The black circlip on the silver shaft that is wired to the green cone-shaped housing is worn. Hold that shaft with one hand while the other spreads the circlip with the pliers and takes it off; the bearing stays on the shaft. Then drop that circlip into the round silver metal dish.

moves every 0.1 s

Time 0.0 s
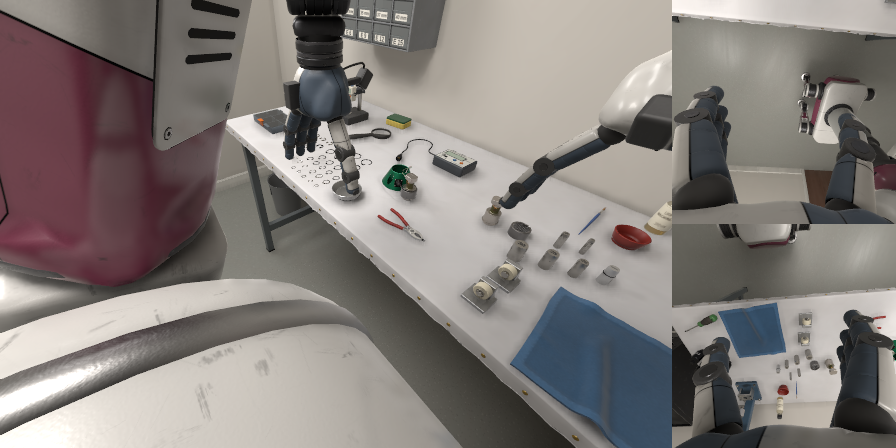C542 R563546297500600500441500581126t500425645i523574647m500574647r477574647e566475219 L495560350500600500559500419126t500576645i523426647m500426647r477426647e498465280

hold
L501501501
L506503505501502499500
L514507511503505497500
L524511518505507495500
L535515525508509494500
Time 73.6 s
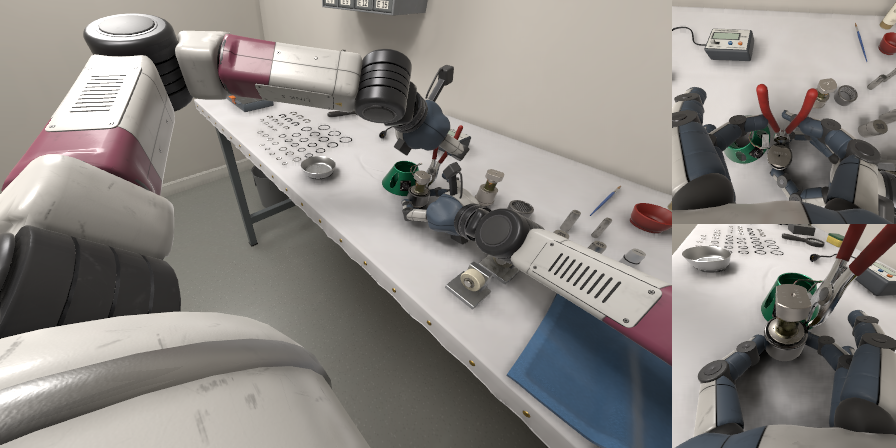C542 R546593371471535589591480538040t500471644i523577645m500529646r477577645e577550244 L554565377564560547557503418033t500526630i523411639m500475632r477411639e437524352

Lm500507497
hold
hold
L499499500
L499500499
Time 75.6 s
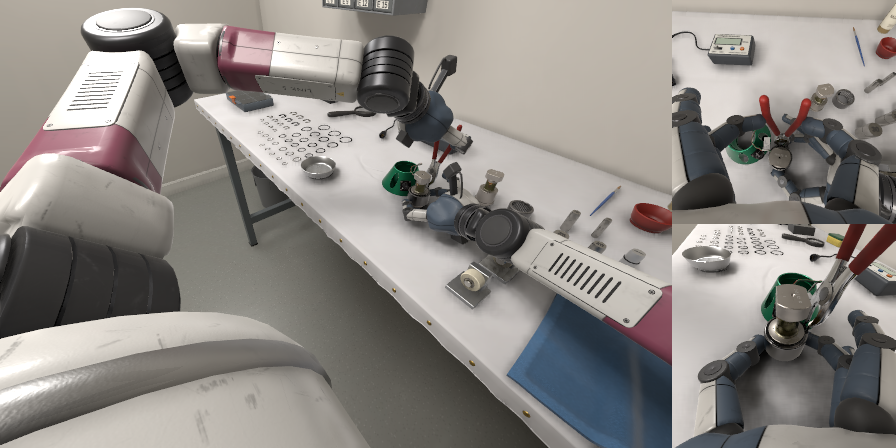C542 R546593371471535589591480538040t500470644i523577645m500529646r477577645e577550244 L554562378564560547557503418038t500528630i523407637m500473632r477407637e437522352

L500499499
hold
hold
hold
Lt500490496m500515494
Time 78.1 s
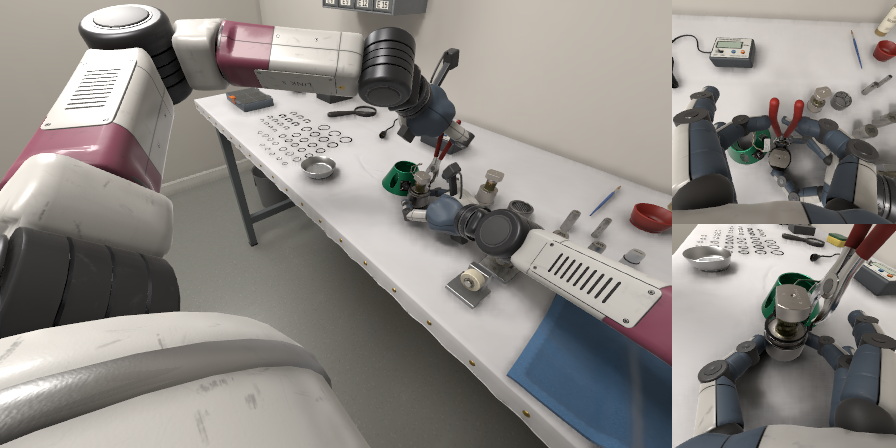C542 R546593371471535589591480538040t500470644i523577645m500529646r477577645e577550244 L554560378564560547557503418028t500524630i523422645m500478631r477422645e437522352

L496494505493500496500t500480486m500530480
L495492507492500495500t500481487m500528482
L495493508492500495500t500482488m500528483
L495493507493500495500m500527483
L495493506494500496500
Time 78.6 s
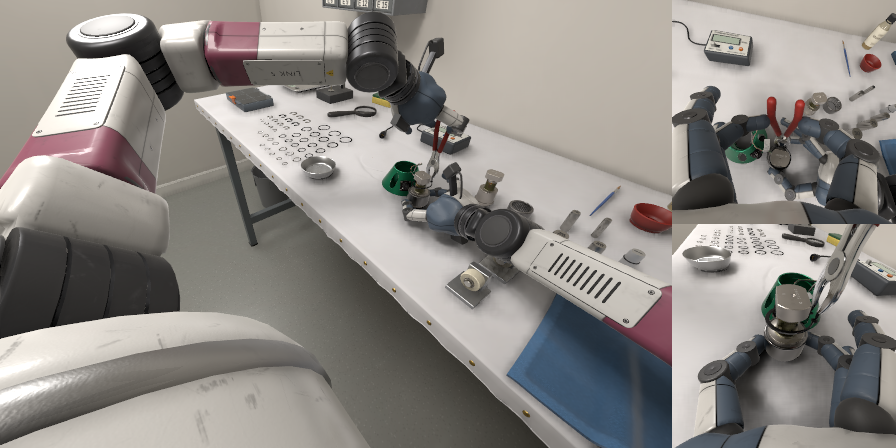C542 R546593371471535589591480538040t500470644i523577645m500529646r477577645e577550244 L552557381569561539557488419030t500525630i523423645m500477632r477422645e433524351

L497493504t500483489m500527483
L498492503499500499500
L499492502m500527483
L499492501
L501490498503500502500t500483490e504498501
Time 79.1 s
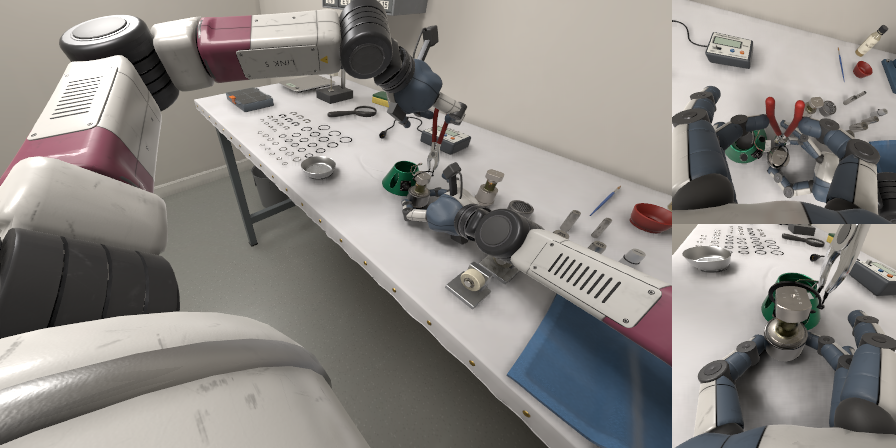C542 R546593371471535589591480538040t500470644i523577645m500529646r477577645e577550244 L551553382571560537556484419031t500525630i523423645m500476633r477422645e431524351

L503487495505500503500e507496502
L505485492507500505500e510493503
L505485491508500505500e512491502
L504490494506499503500e508493502
hold
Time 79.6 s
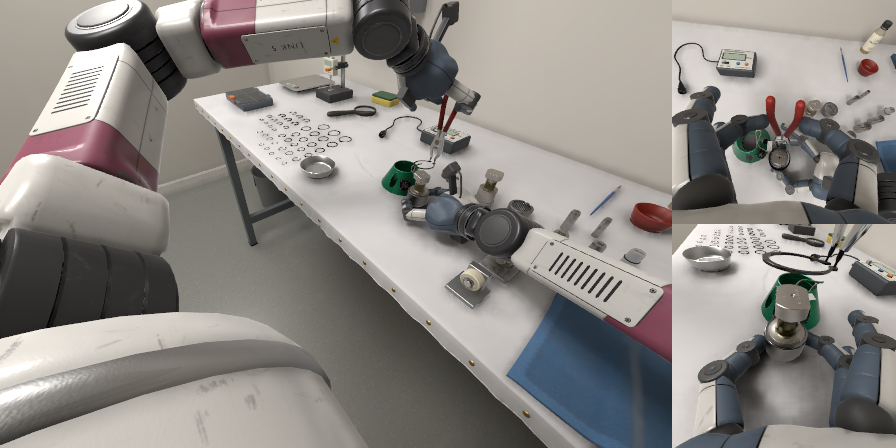C542 R546593371471535589590480538040t500470644i523577645m500529646r477577645e577549244 L553546379566560545557497418031t500525630i523423645m500476633r477422645e435521351

hold
hold
Rt500516496m500471489 L492500504500497501500
Rt500506499m500489498 L483500508500494501500t500484491m500526484
Rt500499500m500501500 L474500514501489500500e487511499
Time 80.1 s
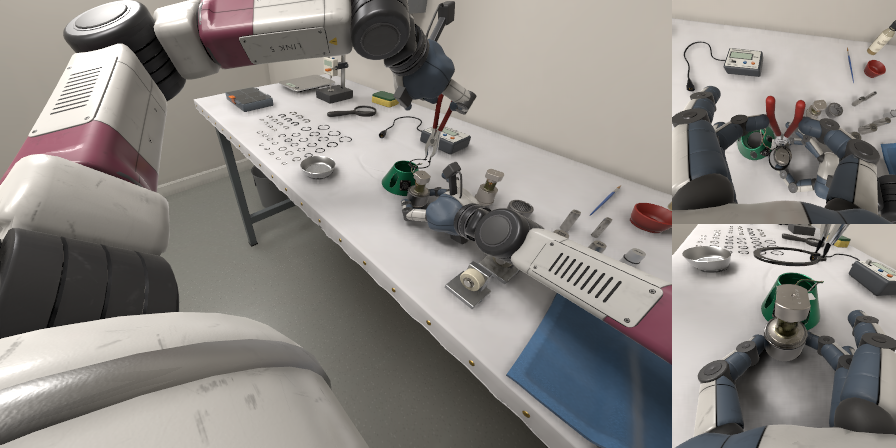C542 R546593371471535589591480538041t500470645i523577645m500529646r477577645e577550244 L550546381564561548561498421031t500525630i523423645m500476633r477422645e434521351

Rt500498500m500502500e500502499 L468500518501486501500e486515499
Rt500497500m500502500 L465501520501484501500m500525484
R500499499t500496500m500503500 L463500520501484501500
R501497494t500489500i500512494m500510500r500512494 L464500520501484501500
R504493489t500490500i500514492m500511499r500514492 L465501520501484501500
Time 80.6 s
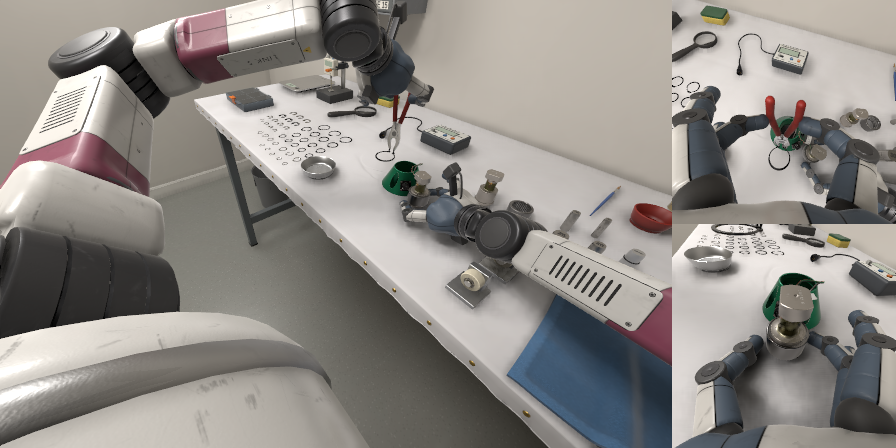C542 R546593370471535589591480538053t500465645i523580644m500535647r477580644e578549244 L531546392547560564580500441031t500525630i523423645m500476633r477422645e426528350

R507488482i500517490m500507500r500517490 L465501520501484501500
R508485477i500515490m500502500r500515490 L465502519501485501500
R509483473499501501500i500511492r500511492 L467504519501486501500
R508482472i500506495r500506495 L469505518501487501500
R507480469497502500500 L471506516501489501500
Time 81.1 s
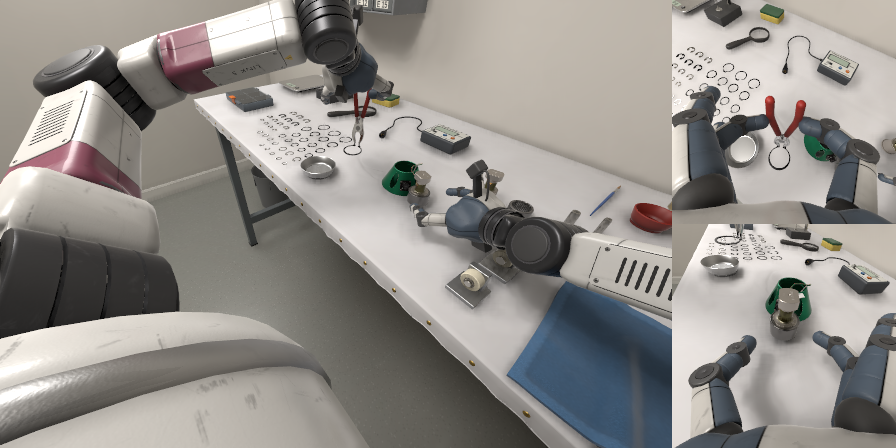C542 R550584358472535589591481536066t500458645i523600631m500542647r477600631e586529237 L513548402528559575593502464031t500525630i523423645m500476633r477422645e420533348

R507478466496504500500i500503497r500503497 L474508515501490501500
R507475464495506500500 L476510513501492501500
R508474461493507501500 L479511512501493500500
R508473459492508501500 L480512511501494500500
R508473458493508501500 L481512510500495500500
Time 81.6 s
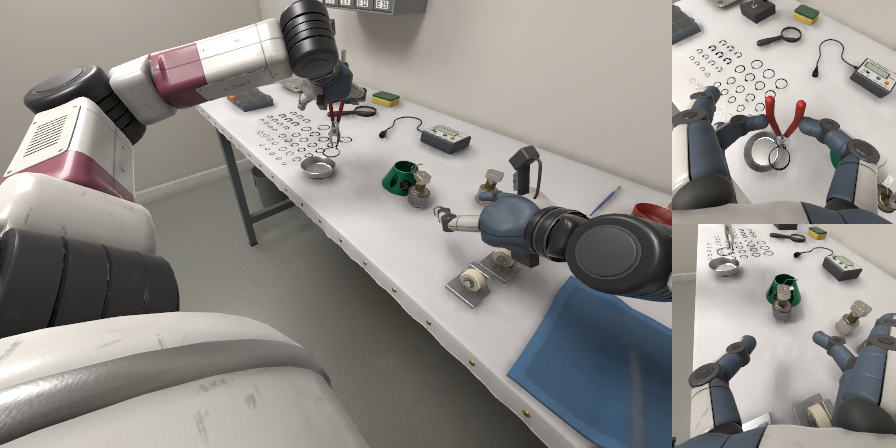C542 R555572337482544588595485527066t500457645i523600631m500541647r477600631e580497225 L500554410516558580597503478031t500525630i523423645m500476633r477422645e415538346

R509476458493509502500 L482513510500496501500
R511479457493509503500 L483512510500496501500
R512481456493509503500 L486510508500496500500
R513482455494510503500 L490507505501497500500
R512485459495510503500e493477463 L495503502
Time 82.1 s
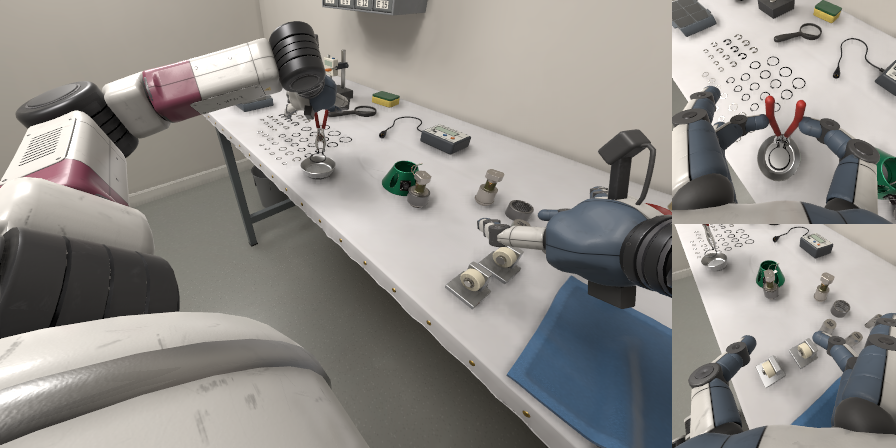C542 R561561314495553585599492511066t500457645i523600631m500541647r477600631e572476207 L492559415510558581599504485031t500525630i523423645m500476633r477422645e412542344

R511488463495508503500e511491460
R512489465495508503500e524501457
R512489464496508503500e527506454
R511488463496508503500e525509454
R509491468496507503500e520510461
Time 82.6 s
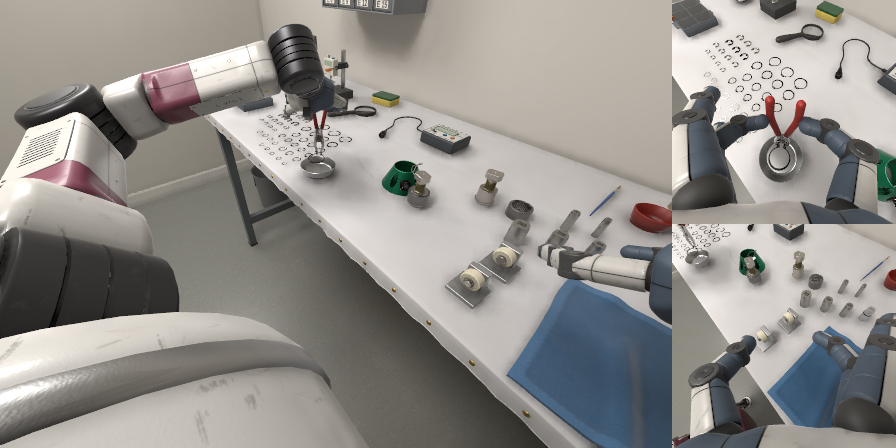C542 R568554294505559581600498495066t500457645i523600631m500541647r477600631e582475183 L491559415510558581599504485031t500525630i523423645m500476633r477422645e411542344

R508493476496505502500e513508471
R504497488e507505485
R501499496
hold
hold
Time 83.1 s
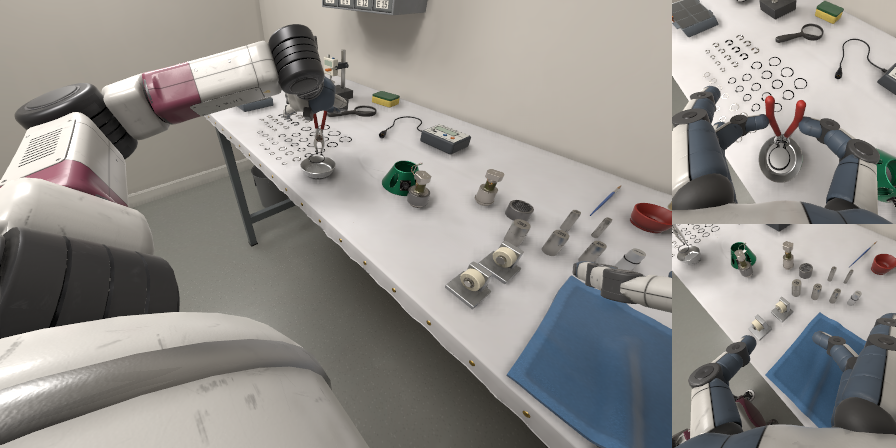C542 R570553287508562578600500490066t500457645i523600631m500541647r477600631e586478175 L491560415510558581599504485031t500525630i523423645m500476633r477422645e411542344

hold
hold
L500507500
L500514500
L500517499
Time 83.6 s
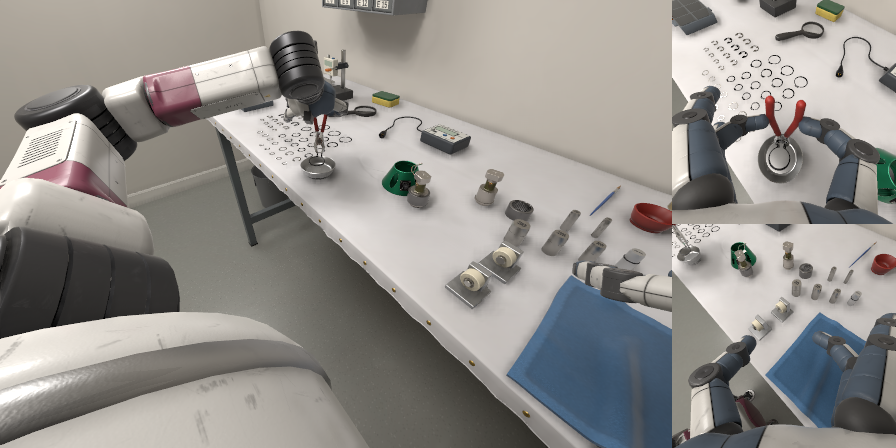C542 R570553287508562578600500490066t500457645i523600631m500541647r477600631e586478175 L491562415510558581599504485031t500525630i523423645m500476633r477422645e411542343

L500516499
L500512499
L500508500
L500506500
L500504500
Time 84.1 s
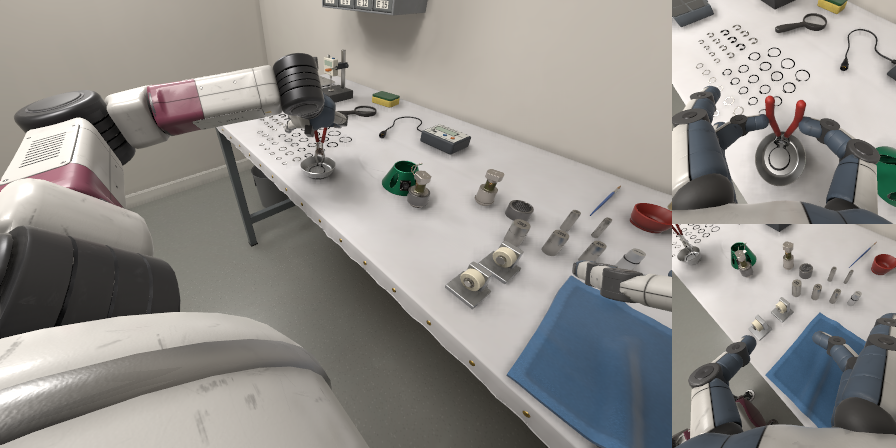C542 R570553287508562578600500490066t500457645i523600631m500541647r477600631e585478175 L491568415510558581599504485031t500525630i523423645m500476633r477422645e410543343

L500502499
hold
hold
hold
Lt500486492m500524485
